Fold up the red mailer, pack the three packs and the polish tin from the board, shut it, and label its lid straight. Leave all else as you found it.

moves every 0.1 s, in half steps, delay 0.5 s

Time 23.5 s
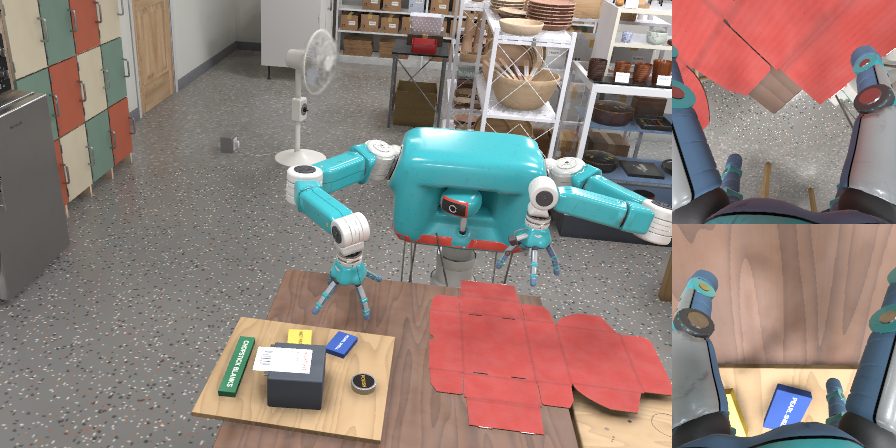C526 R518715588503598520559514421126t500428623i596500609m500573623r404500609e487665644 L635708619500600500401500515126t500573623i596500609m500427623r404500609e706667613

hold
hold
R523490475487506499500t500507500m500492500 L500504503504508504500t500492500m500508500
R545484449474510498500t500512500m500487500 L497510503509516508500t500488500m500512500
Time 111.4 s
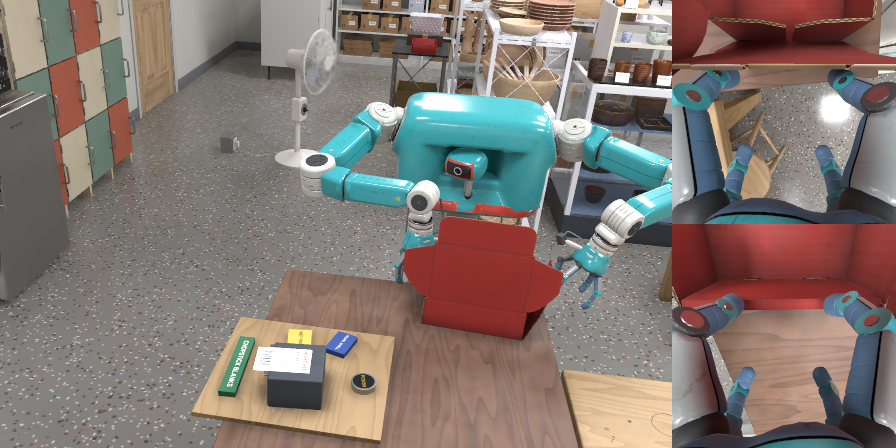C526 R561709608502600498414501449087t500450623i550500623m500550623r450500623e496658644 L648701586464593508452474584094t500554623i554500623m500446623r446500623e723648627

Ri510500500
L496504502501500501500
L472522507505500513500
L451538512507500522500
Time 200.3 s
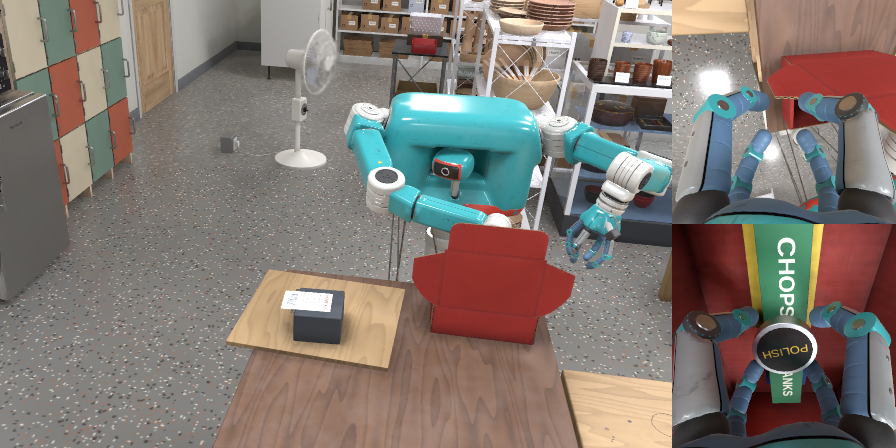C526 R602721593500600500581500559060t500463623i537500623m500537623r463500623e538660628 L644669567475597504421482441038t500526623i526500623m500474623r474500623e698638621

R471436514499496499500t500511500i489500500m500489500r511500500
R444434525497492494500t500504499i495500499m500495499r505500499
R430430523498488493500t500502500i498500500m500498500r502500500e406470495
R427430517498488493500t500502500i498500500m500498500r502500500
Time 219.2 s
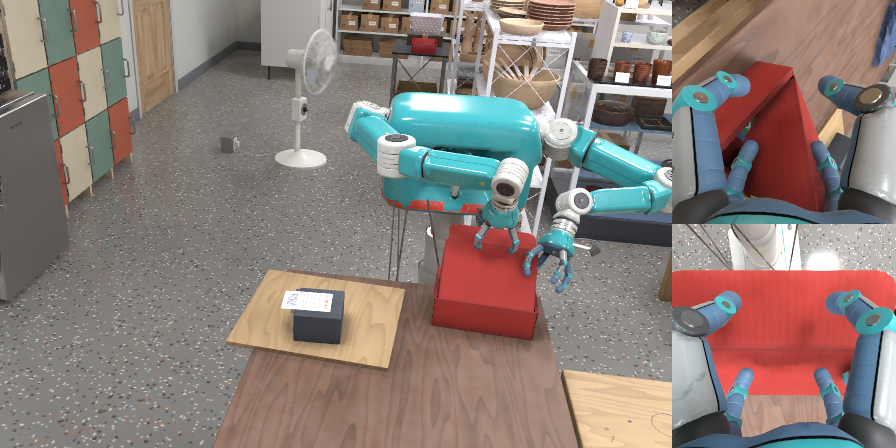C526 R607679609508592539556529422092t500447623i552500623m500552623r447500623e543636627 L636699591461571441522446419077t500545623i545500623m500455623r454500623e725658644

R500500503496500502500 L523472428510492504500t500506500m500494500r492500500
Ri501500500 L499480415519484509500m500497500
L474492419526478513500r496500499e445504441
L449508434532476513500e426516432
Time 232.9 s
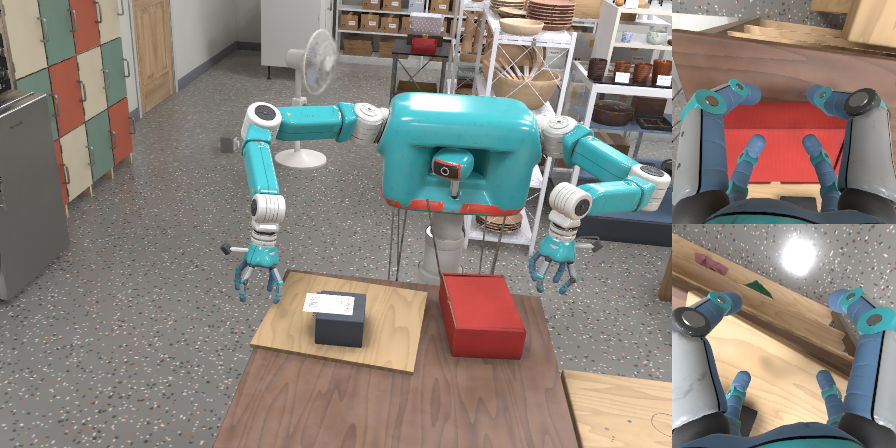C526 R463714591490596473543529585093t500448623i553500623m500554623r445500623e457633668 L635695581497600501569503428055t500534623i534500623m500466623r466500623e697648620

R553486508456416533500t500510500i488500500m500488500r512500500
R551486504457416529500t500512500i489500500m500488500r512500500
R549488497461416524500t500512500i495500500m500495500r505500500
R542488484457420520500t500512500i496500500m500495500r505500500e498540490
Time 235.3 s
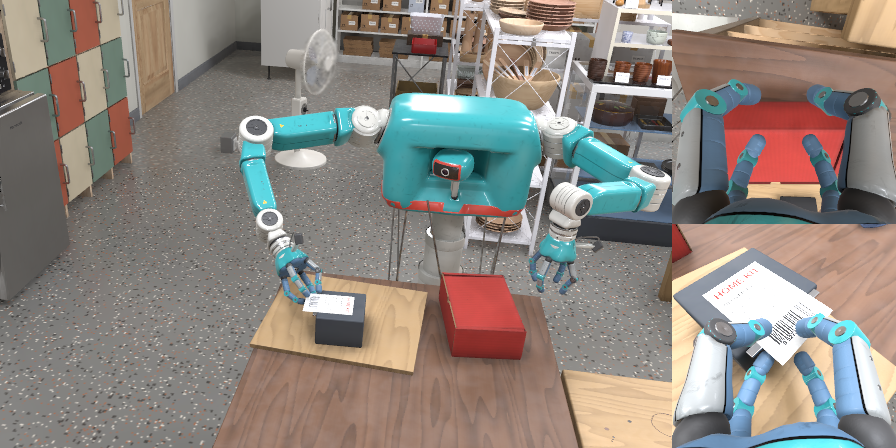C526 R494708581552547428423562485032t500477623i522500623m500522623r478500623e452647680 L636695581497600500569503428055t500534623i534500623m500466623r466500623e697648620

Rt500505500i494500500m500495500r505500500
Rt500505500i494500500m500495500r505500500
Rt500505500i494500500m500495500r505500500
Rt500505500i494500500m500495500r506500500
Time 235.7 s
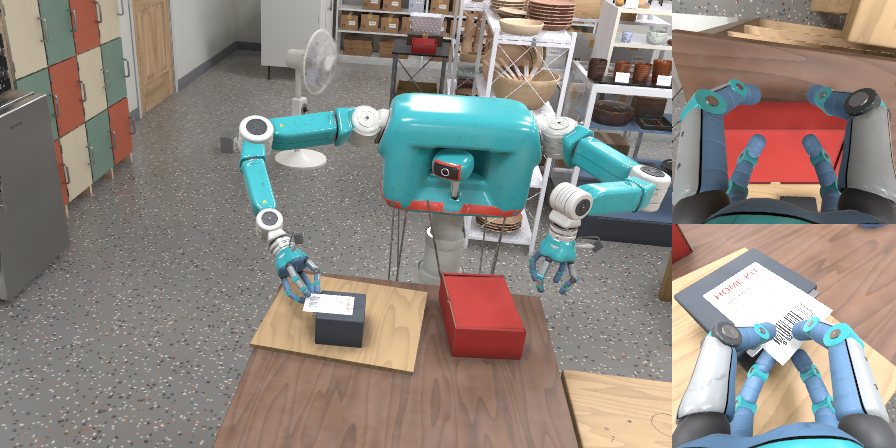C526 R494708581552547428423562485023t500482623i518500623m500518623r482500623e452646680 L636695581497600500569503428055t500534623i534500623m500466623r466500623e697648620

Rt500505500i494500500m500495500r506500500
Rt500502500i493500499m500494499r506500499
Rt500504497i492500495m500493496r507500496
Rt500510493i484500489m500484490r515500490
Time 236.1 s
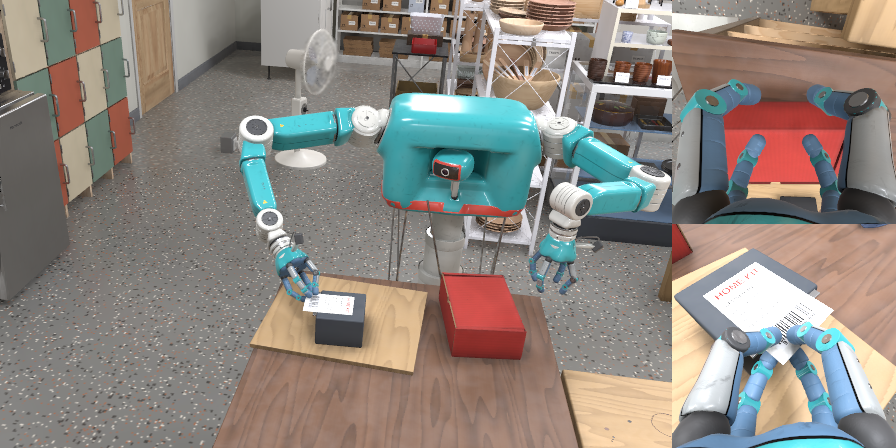C526 R494708581552547428423562485011t500489623i512500624m500513623r488500623e452646680 L636695581497600500569503428055t500534623i534500623m500466623r466500623e697648620

Rt500516489i477500482m500477483r522500483
R500496503t500517489i476500482
R499490504i477500483r520500485
R499478504t500515490r520500486
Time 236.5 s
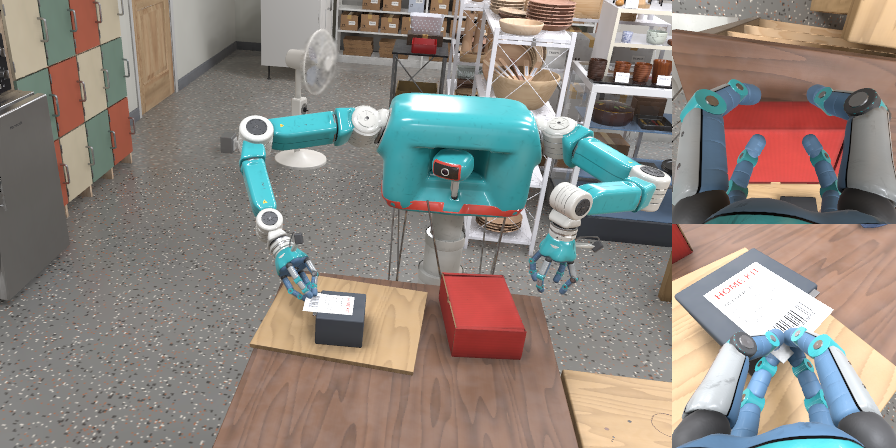C526 R494708581552547428423562485005t500491624i508500625m500510624r492500624e452646680 L636695581497600500569503428055t500534623i534500623m500466623r466500623e697648620

R499456501t500515490
R506440500
R547446499499500499500t500513492i481500487m500483489r516500489
R586462498498500496500t500510494i484500490m500487492r513500492
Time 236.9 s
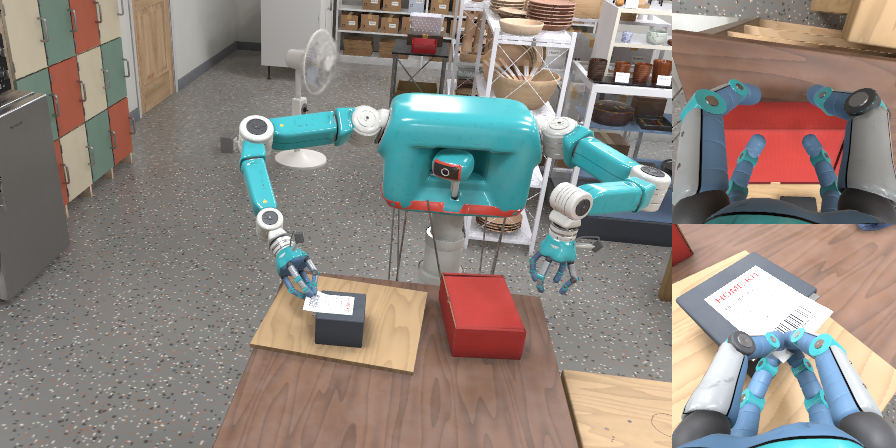C526 R494707581552546428423562485001t500493622i506500623m500507622r494500622e452646680 L636695581496600500569503428055t500534623i534500623m500466623r466500623e697648620

R608474498498500496500
R610480498497502497500i484499490r513499492
R609482500497502497500i484499490r513499492
R610484501497500497500e525516449
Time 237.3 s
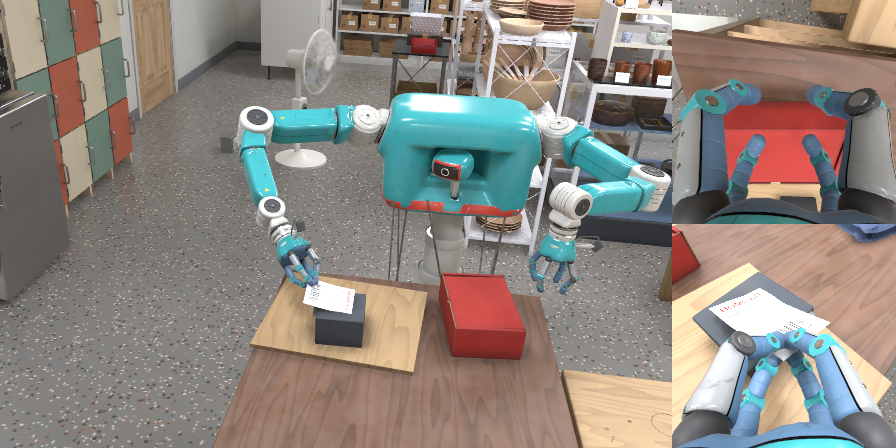C526 R496698580552546428423562485000t500493622i506500622m500507622r494500622e452640681 L636694581497600500569503428055t500534623i534500623m500466623r466500623e697648620

R610488501
R609490500500498497500
R609486500
R610488501
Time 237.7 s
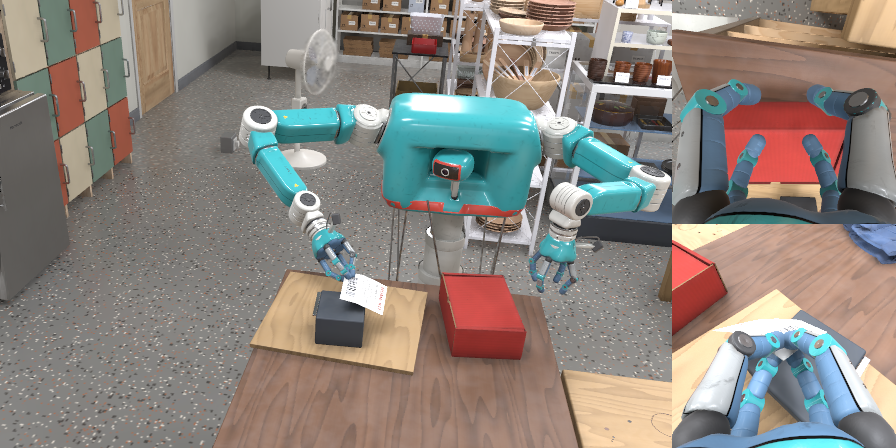C526 R519693580552544427425564485001t500493622i506500623m500507622r494500622e454638674 L636695581497600500569503428055t500534623i534500623m500466623r466500623e697648620

R610488501501498501500
R611488504503498503500i484499489m501487492r513499492
R609488503t500511493i484499489m501487492r513499492e575506433
R609486503501498501500i484499489m501487492r513499492e577512440
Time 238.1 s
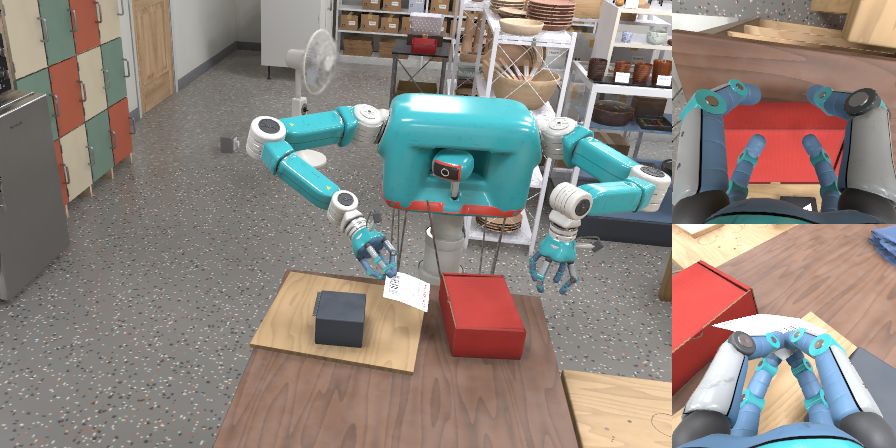C526 R544691580554542427426565483001t500493622i506500623m500507622r494500622e461640661 L636695581497600500569503428055t500534623i534500623m500466623r466500623e697648620

R609484505501498501500i484499489m501487492r513499492e584508444
R602484507i484498489m501487492r513498492
R563488506i484498489m501487492r513498492
R519494503i484498490m501487492r513498492
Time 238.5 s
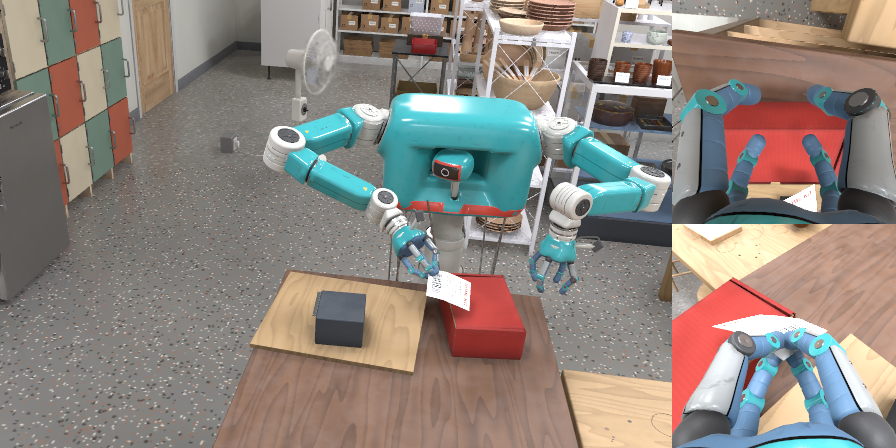C526 R568689580554544428426565484001t500493622i506500623m500507622r494500622e474641646 L636695581497600500569503428055t500534623i534500623m500466623r466500623e697648620

R499496501i484498490m501487492r513498492
Ri484498490m501487492r513498492
Ri484498489m501487492r513498492
Ri484498489m501487492r513498492
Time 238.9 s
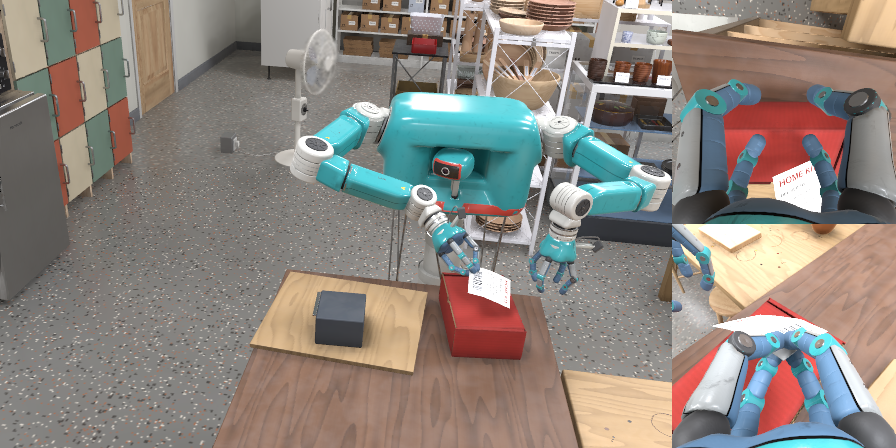C526 R591687581555545429425564483000t500493622i506500622m500507622r494500622e492643633 L636695580496600500569503428055t500534623i534500623m500466623r466500623e697648620

R500512503i484498489m501487492r513498492
R502542504i484498489m501487492r513498492
R498558509i484498489m502487492r513498492
R489556517i484498489m502487492r513498492
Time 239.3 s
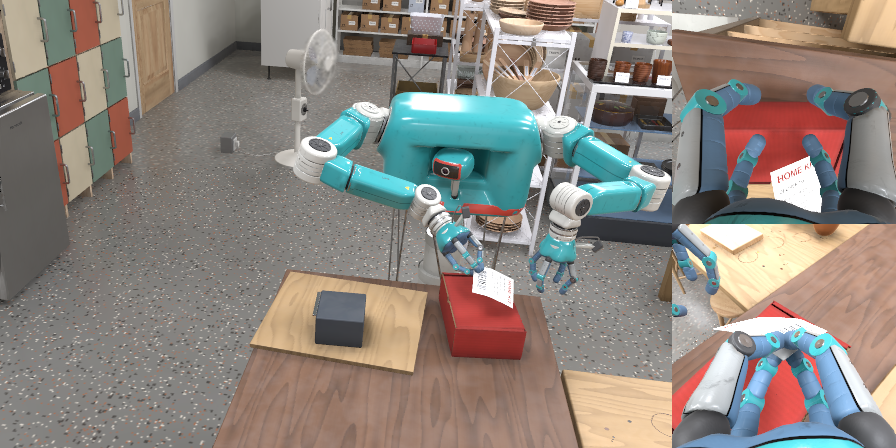C526 R591687581554545429425564484000t500493622i506500623m500507622r494500622e494643632 L636695581496600501569503428055t500534623i534500623m500466623r466500623e697648620

R484548526i484498489m502487492r513498492 L479498502499500499500
R484542526i484498489m502487492r513498492 L441502502498500496500
R484534520i484498490m502487493r513498493 L412504504500500494500
R488526516i484498490m502487493r513498493 L405506505500500494500
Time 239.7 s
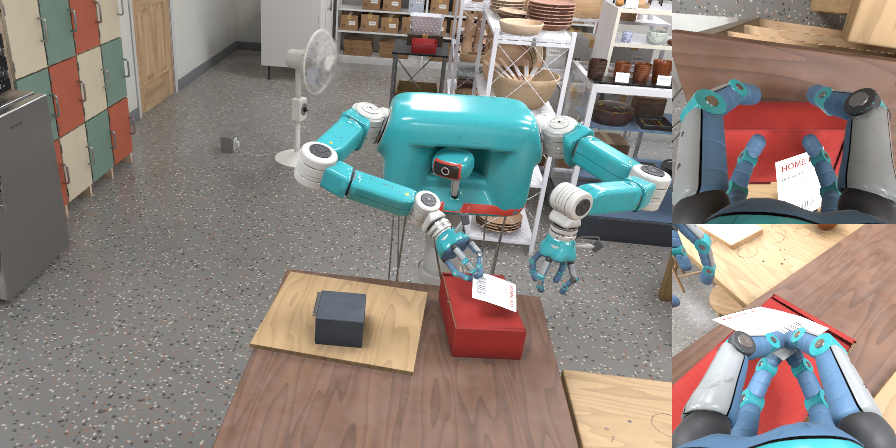C526 R592693581555545429425565484000t500493622i506500622m500507622r494500622e494646632 L636695581496600500569503428055t500534623i534500623m500466623r466500623e697648620

R495516512i484498489m502487492r513498492 L407504507500500494500
Ri483498489m502487492r513498492 L407504507500500494500
Rt501512493i483498489m502487492r513498492 L428504504498500496500
Ri483498489m502487492r513497492 L468502503
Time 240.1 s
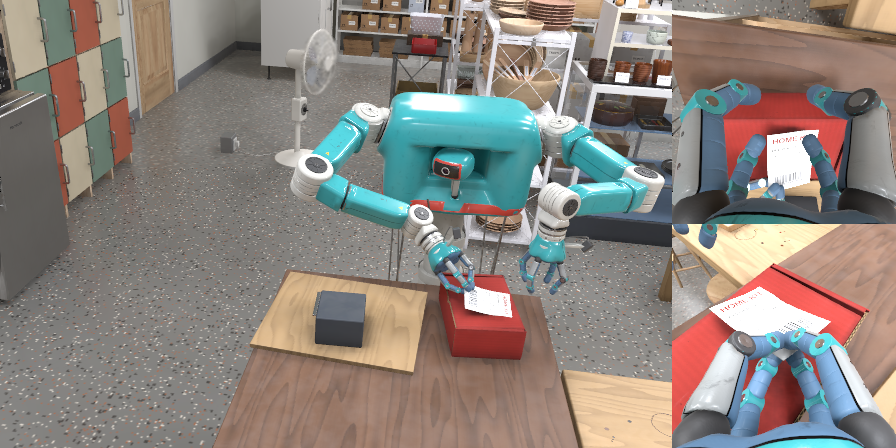C526 R588704585555545429425565484000t500493622i506500622m500507622r494500622e492656635 L627695581498600500569501428055t500534623i534500623m500466623r466500623e692648618

Ri483498489m502487492r513497492
Ri483498489m502487492r513497492
Ri483497489m502487492r513497492 L500496503
Ri483497489m502487492r513497492 L500508503500500506500t500499500i499500500m500501500r502500500
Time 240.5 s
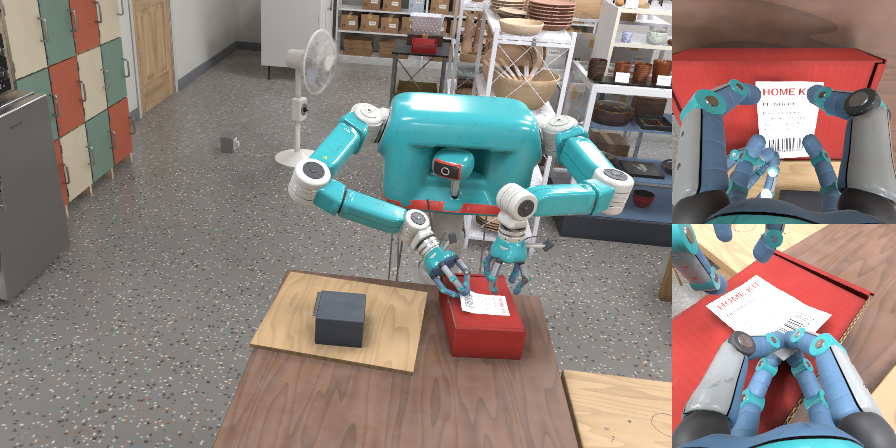C526 R587707587555545429425565484001t500493622i506500622m500507622r494500622e490660637 L607697581503600500569498428055t500534623i534500623m500466623r466500623e672648614

R500496500i483497489m502487492r513497492 L504530501499502516500t500494498i492500498m500508498r508500498
Rt501512492i483497489m502487492r513497492 L507540501499502521500t500497500i497500500m500503500r503500500
Ri483497489m502487492r513497492 L507538501499500521500t500496499i494500499m500506499r506500499
R499498501t501512492i483497489m502487492r512497492 L504528501501500514500t500490497i487500496m500514496r514500496
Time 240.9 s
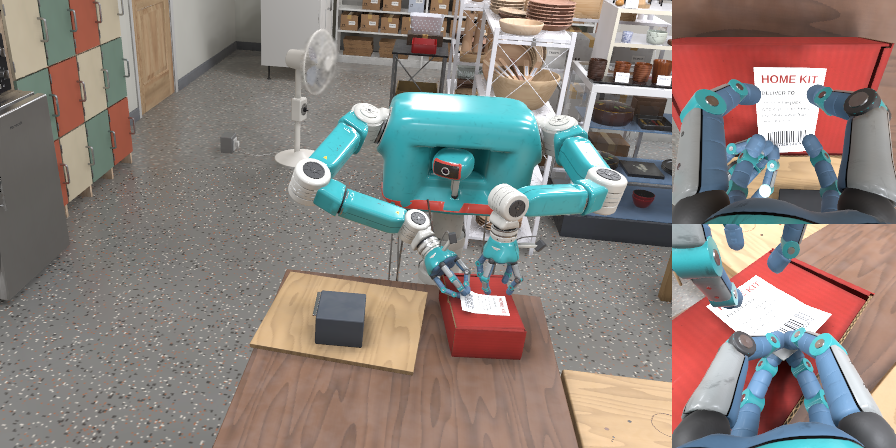C526 R587707587554545429425565484000t500493622i506500622m500507622r494500622e490659637 L605697581503600500569498428055t500534623i534500623m500466623r466500623e668648613

Rt501512492i483497489m502488492r512497492 L501520501502500507500t500498500i497500500m500503500r503500500
Rt501512492i483497489m502488493r512497492 L500516500500500500500t500503502i504500502m500496502r496500502
Rt501512492i483497489m502488493r512497492 L499514501500500494500t500505502
R501496501t501512492i483497489m502488493r512497493 L497516503499500486500t500505502i506500502r495500501
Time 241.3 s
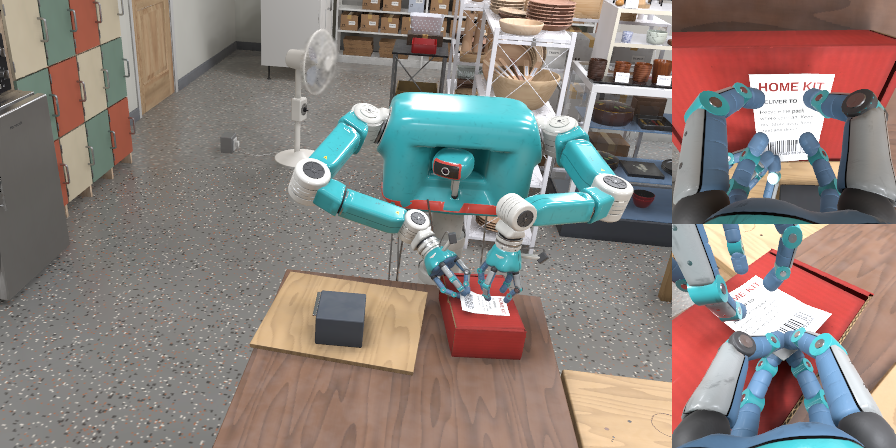C526 R587707587554545429425564484000t500493622i506500622m500507622r494500622e490659637 L605704581492600500568505427047t500531623i530500622m500470622r470500622e673653614

Rt501512492i483497489m502488493r512497493 L497520503501500479500t500506502i507500502
R503498500t501512492i483497489m502488493r513497493 L497520503500500476500t500507503i507500503
R501496501500498500500t501513491i481497487m502485491r515497490 L500520503501500479500t500507503i508500503
Rt501515490i479497485m502483489r518497488 L501520501501500484500t500507502i508500503m500498501
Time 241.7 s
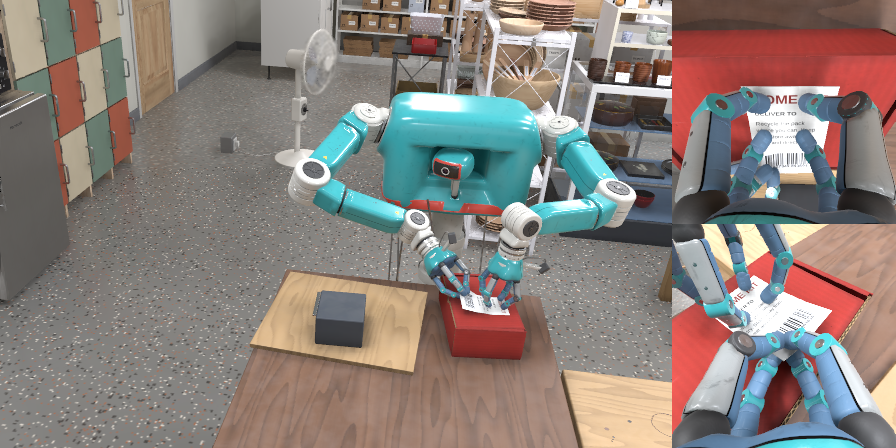C526 R587707587554545429425564484000t500493622i506500622m500507622r494500622e490659637 L606708581488599500568508427039t500525622i524500621m500473623r474500623e676657616

Rt501516489i477497483m502481487r520497486 Li508500502
R501494501t501516489i477497483m502481488r520497486 Lt500504501m500497502r498500502
Rt501516489i478497484m502481488r520497486 L506520503m500496502
Rt501516489i478497484m502481488r520497486 Lt500502500r497500502
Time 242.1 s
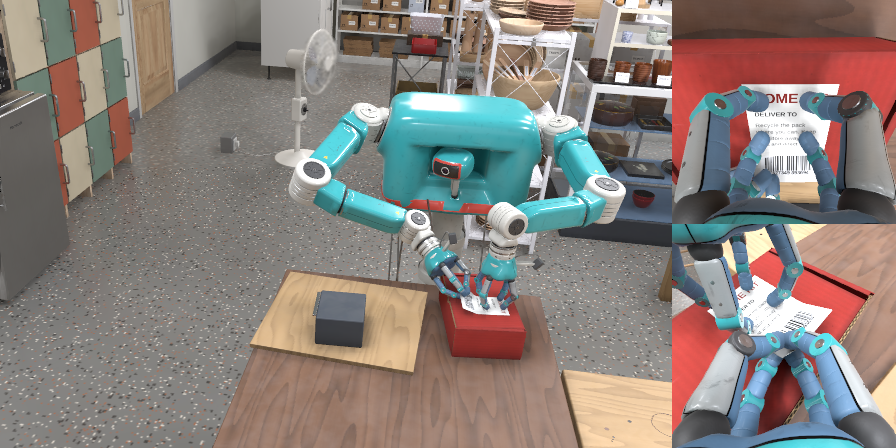C526 R587707587554545429425564484000t500493622i506500622m500507622r493500622e491659637 L605709581502600499568498427042t500528623i527500622m500472622r471500622e669654614

Rt500508495i488498493m501490495r511498494 L506520503501498496500t500501500i507500502m500495503
Rt500500499i499500500m500500499r501500500 Lr496500503
Rt500499500i501500500m500502500r498500500 Lt500498499m500494503
Rt500498500i502500500m500503500r497500500 Lt500497499m500494503r495500502
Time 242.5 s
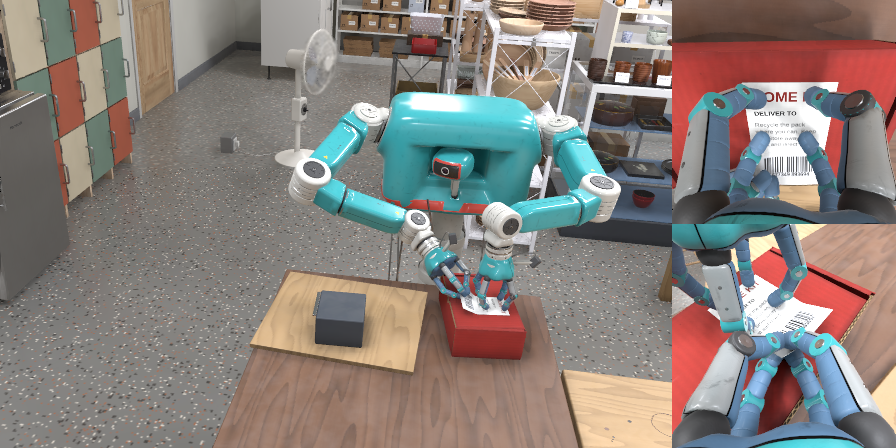C526 R587707587555546430425564483000t500494622i506500622m500507622r493500622e491659636 L605709581506600499568495427046t500532624i529500623m500472622r472500622e666653614

Rt500497500i503500499m500503500r496500500 Li506500501m500493503r495500502
Ri503500499 Lr494500502
Rr497500500 Lt500499500m500492503
Ri502500500
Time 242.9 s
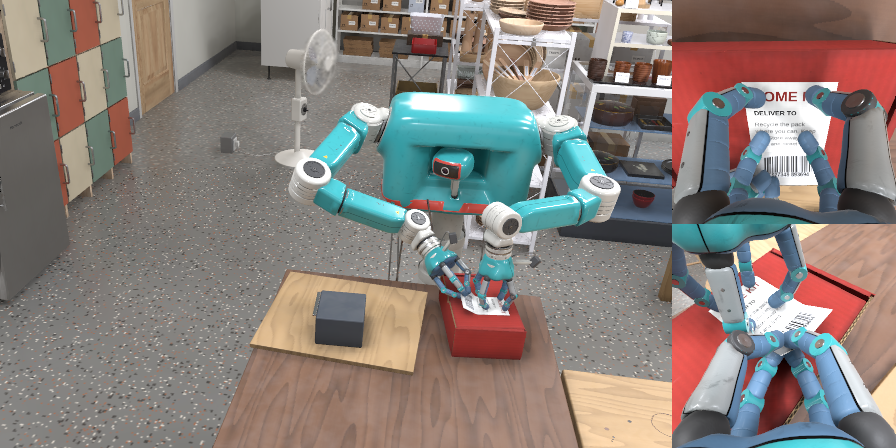C526 R587707587555545430425564483003t500492622i507500623m500508622r493500623e491659636 L605709581506600499569495427047t500533624i530500623m500472622r472500622e666653614

Ri501500500r497500500 Lm500491503r493500502
Rr497500500 Li504500501
R499498501t500492500i510500499m500508500r488500500 Lm500490503r492500502
R497492503t500491500i512500499m500510500r486500500 Lr492500503
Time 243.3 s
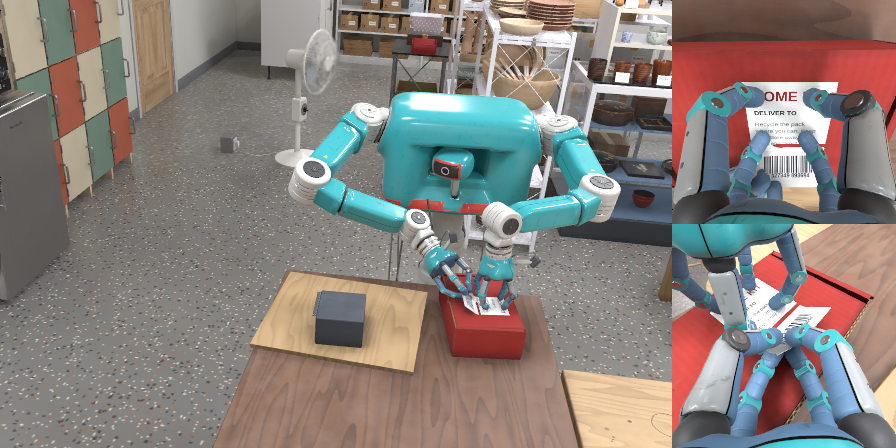C526 R588706587555545430425564483009t500489623i511500623m500511622r490500623e491659636 L605709581506600499569495427044t500530623i531500623m500473622r472500623e666653614

R497488506t500492500i513500499m500509501r485500500 Li503500501
R498490511i507500500r488500500 Lm500489504r491500503
R497492519i501500502r490500501
R494492524i497500502r491500501 Li502500501m500488504r490500503
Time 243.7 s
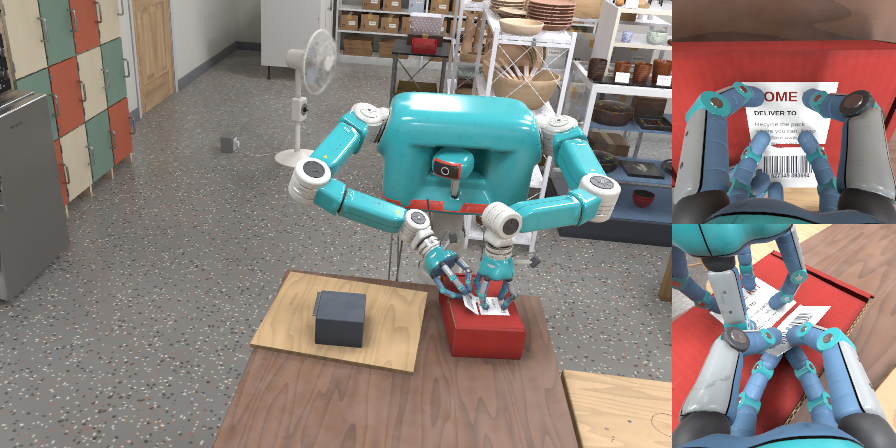C526 R587707587555545430425564483010t500488623i513500623m500512622r488500622e491659636 L605709581506600499569496427044t500530623i531500623m500472622r472500623e666653614

R490494529i497500501
R490496532t500500501r494500501 Li497500499
R489496539r501500501 Lm500495502
R490492543r506500500 Li497500499m500496502r494500501
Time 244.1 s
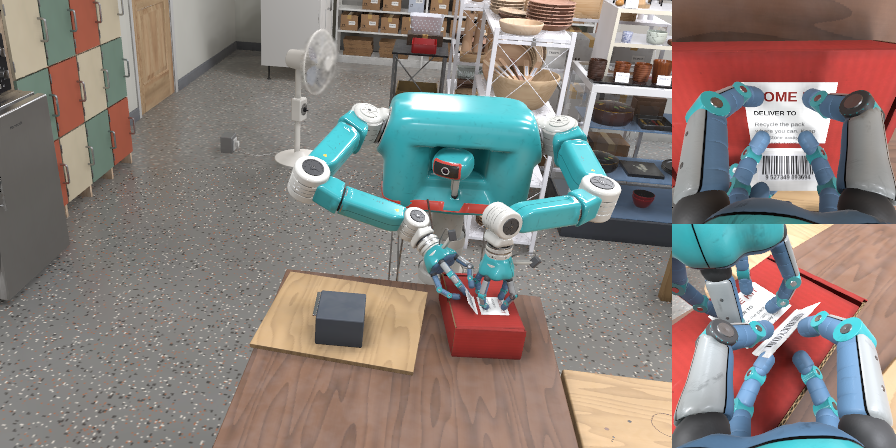C526 R587705587554545429425564483029t500479623i525500622m500521623r478500622e490658636 L605709581506600500569496427045t500530623i532500624m500472623r472500623e666653614

R494484548r507500500 Lm500497502
R498474552 Lm500498502r495500501
R488464546 L507516498498498496500
R464454524e464472521 L507502498499500501500m500499502r496500501
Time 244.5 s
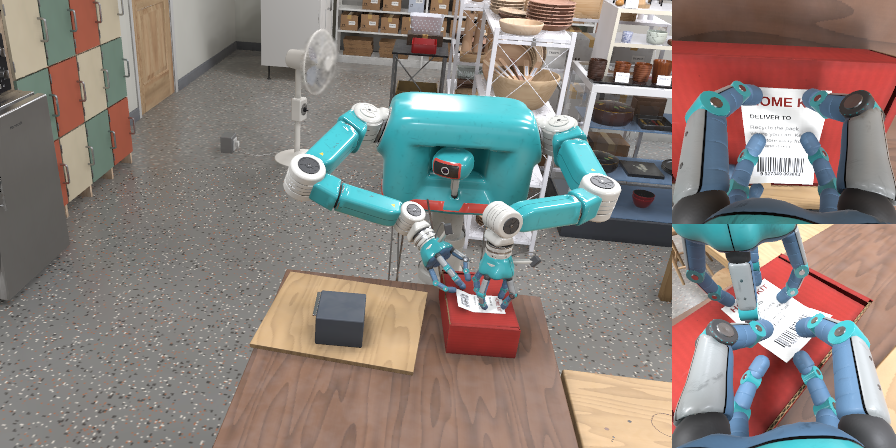C526 R585703593555545429425564483029t500479623i522500623m500521623r471500623e487657638 L604708582505600500568496427050t500530623i532500624m500466624r469500624e666653614

R445454507e445456533 L504492498499500504500m500501501
R438458500e442450542 L499486499m500503500r502500499
R435464494 L490486496m500505499r504500499
R432468489 L478492491m500504498r505500499
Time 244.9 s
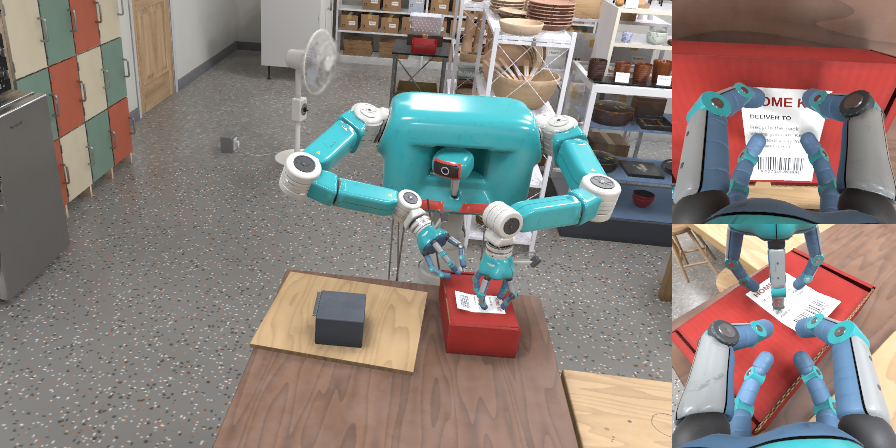C526 R583699605555545430425564483029t500479624i522500623m500521623r477500623e484657640 L604708582505600500568497427050t500530623i530500623m500466624r468500624e666653614

R431472486 L478504491m500503498
R433472487 L487516496m500502499
R449476491t500492500i507500500m500508500r493500500 L497520500
R476488497t500484500i515500500m500516500r484500500 L501518501
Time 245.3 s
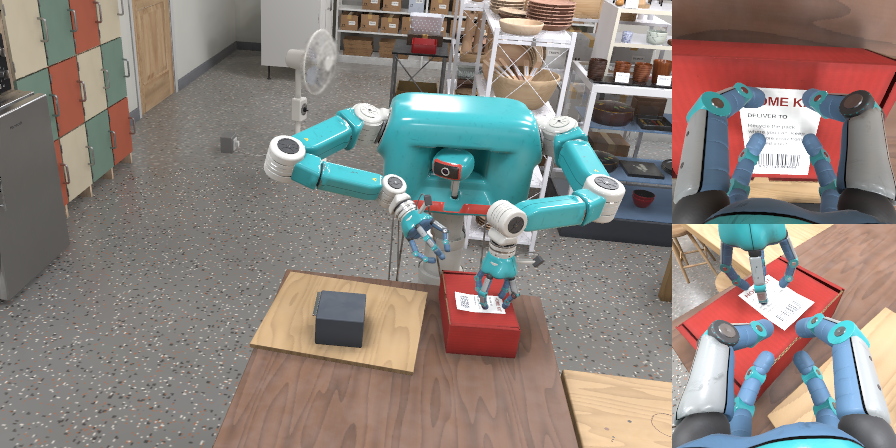C526 R571690606555545430425564483029t500479624i522500623m500521623r478500623e474648646 L605707581502600500569498427050t500530623i530500623m500466625r466500624e668653614

Rt500477500i523500500m500523500r477500500 L501518501
Rt500474500i527500500m500527500r473500500
Rt500474499i528500499m500528499r472500499 L501518501i499500501
Rt500474499i528500499m500528499r472500499
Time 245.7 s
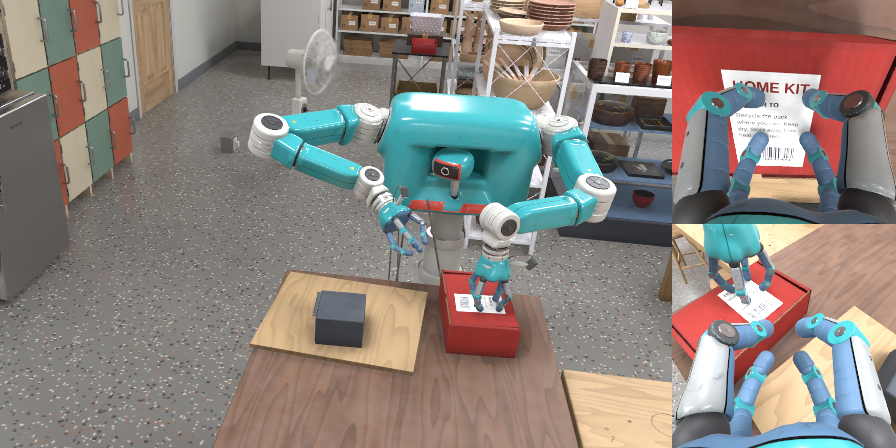C526 R557684603555545430425564483030t500478624i522500623m500522623r478500623e462637659 L601709579503600500569498427046t500530623i530500623m500470623r470500623e663653614

Rt500484500i520500499m500521499r479500499
hold
Rt500496500m500504500 Li498500501
Rt500497499i501500500
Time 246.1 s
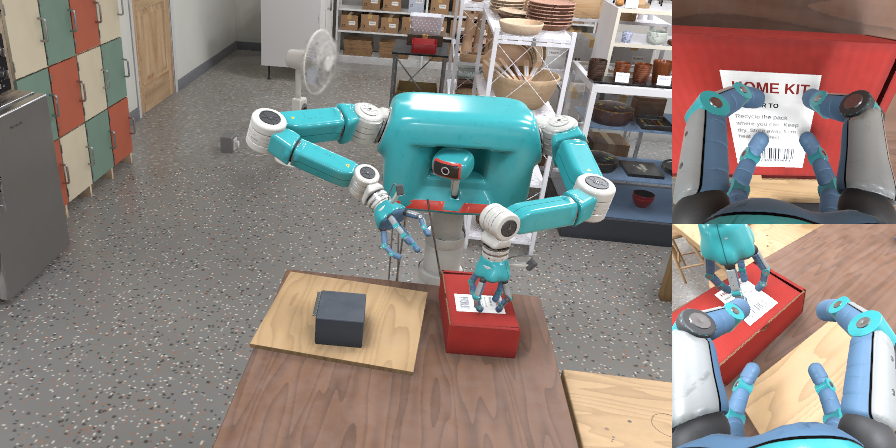C526 R555684603555545430425564483084t500450624i548500624m500548624r452500624e461635662 L601709579502600499569498427046t500530623i530500623m500470623r470500623e663654614

hold
R498500496
hold
R500500497 Li498500502
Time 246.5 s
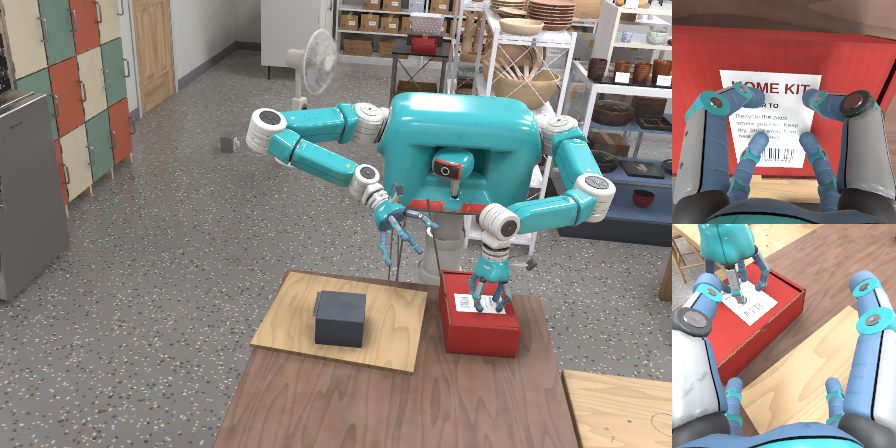C526 R555684603555545430425564483126t500430624i572500623m500573623r427500623e461635662 L601709579502600499569498427046t500530623i530500623m500470623r470500623e663654614

hold
Lm500501501r501500500
L501516501
L499500504i498500501
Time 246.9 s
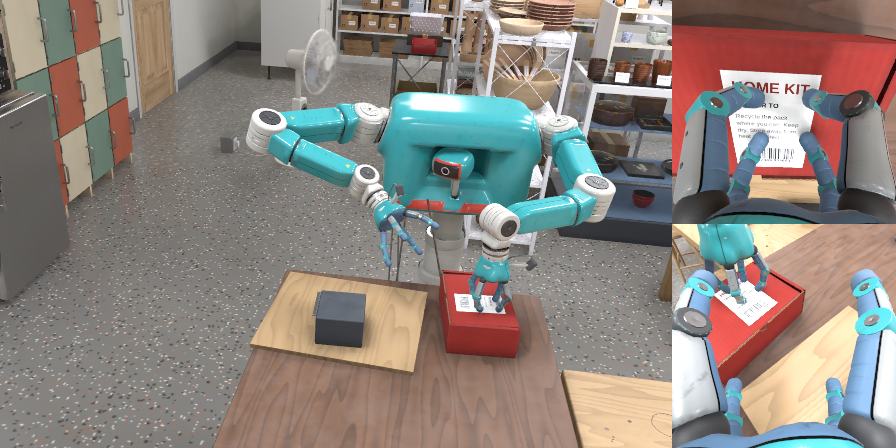C526 R555684602555545430425564483126t500428623i573500623m500573623r427500623e461635662 L601709579502600499569498427046t500530623i530500623m500470623r470500623e663654614

L493484510
L484482520
L479490529i500500499m500500499
L484508523i501500499
L493520510r499500500
L499520504m500499500
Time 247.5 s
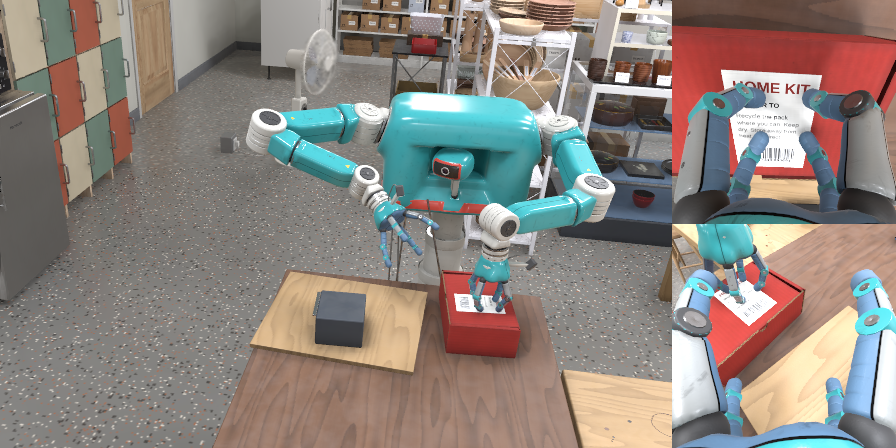C526 R555684602555545430425564483126t500427623i573500623m500573623r427500623e461636662 L601708579503600500569498427046t500530623i529500624m500471624r471500623e662653614

L500516503
L500518503i501500501
L500514503
L496498502
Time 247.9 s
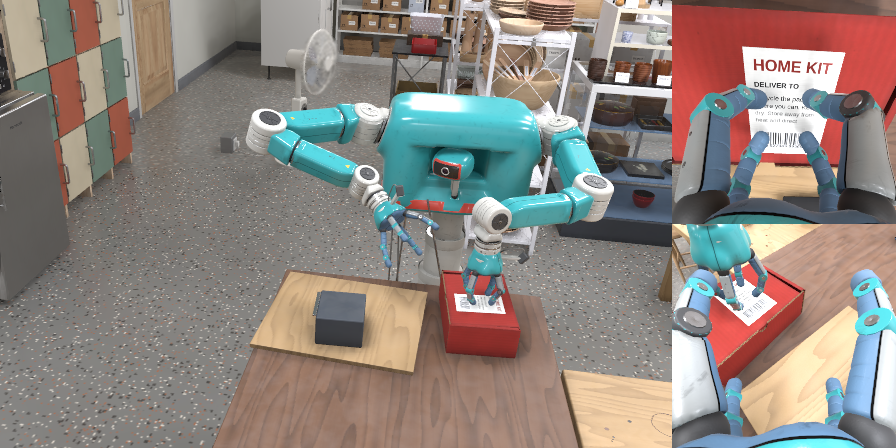C526 R555684602555545430425564483126t500427623i573500623m500573623r427500623e461636662 L597708584503600499569498427045t500530623i528500623m500471623r471500623e661653614

L490482499
L479480494i501500501m500499501
L471490490
L480510492
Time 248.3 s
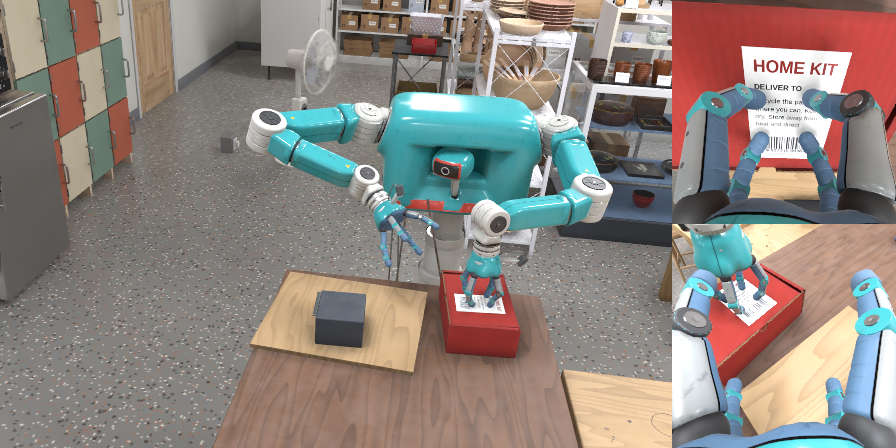C526 R555684602555545430425564483126t500427623i573500623m500573623r427500623e461636662 L597709584503600499569497427045t500530623i529500622m500471622r471500623e661654614

L491520495
L499520499
L499518501i499500500
hold
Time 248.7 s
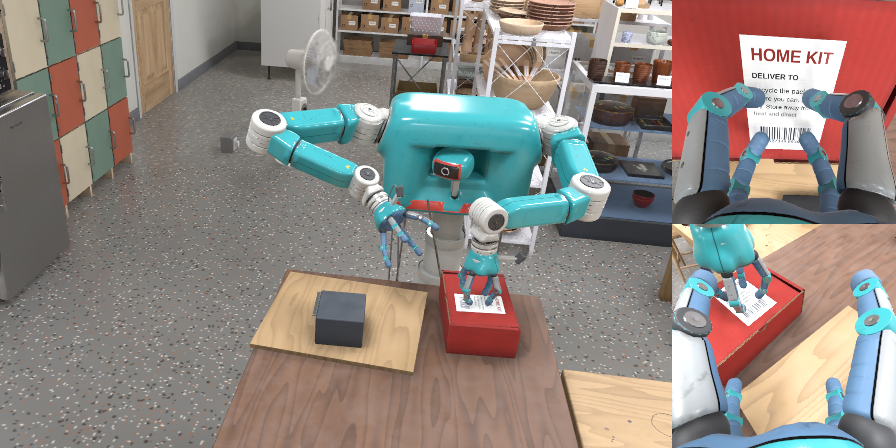C526 R555684602555545430425564483126t500427623i573500623m500573623r427500623e461636662 L595707583503600500569498427046t500530623i530500623m500470623r470500623e658653614

L501516501i498500500
L501504501
L500488500
L500474500
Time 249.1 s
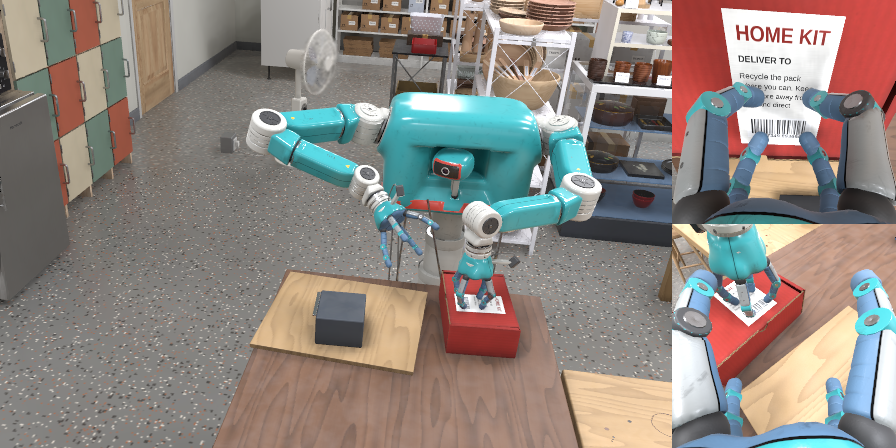C526 R555684602555545430425564483126t500427623i573500623m500573623r427500623e461636662 L592709582503600500569498427046t500530623i531500623m500470623r470500623e654653615

L500464503
L500474503i501500500
hold
hold
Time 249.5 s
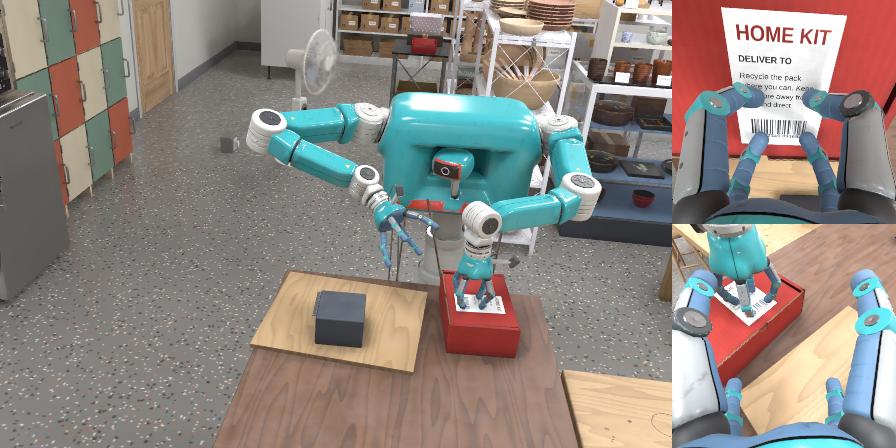C526 R555684602555545430425564483126t500427623i573500623m500573623r427500623e461636662 L592709582503600500569498427046t500530623i530500623m500470623r470500623e654653615

hold
hold
hold
R500496503
